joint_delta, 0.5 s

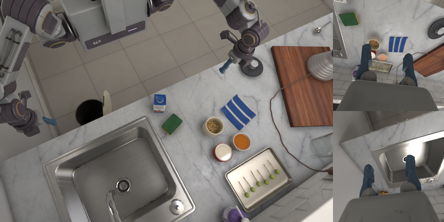R joints 152 -4 -50 111 -36 -47 -17, 323 -395 1179, 0 0 -100, 0 100 0, 72. L joints 154 7 -11 82 4 -72 -17, 438 324 1255, 0 0 -100, 0 100 0, 72. Torso joints 601. Base. Camera 656 -146 1902, -25 23 -94, 47 88 9

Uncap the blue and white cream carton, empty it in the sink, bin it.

R458502636483522421731500 L515468504565434544393476 B500500500
